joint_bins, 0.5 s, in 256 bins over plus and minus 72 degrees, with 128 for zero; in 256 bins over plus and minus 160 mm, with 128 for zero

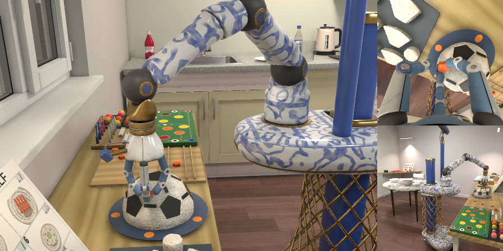R joints -54 52 -22 74 21 58 117, 486 375 121, -1 0 -100, 2 -100 0, 27, tips 0 -21 146, 19 10 145, -19 10 145. Torso joints 576. Base. Camera 405 1156 536, -2 -95 -31, -100 3 -2

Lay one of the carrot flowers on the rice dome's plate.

127 142 128 124 134 119 143 42 128 128 128 128 128 128 128 128 128 128 128 128 128
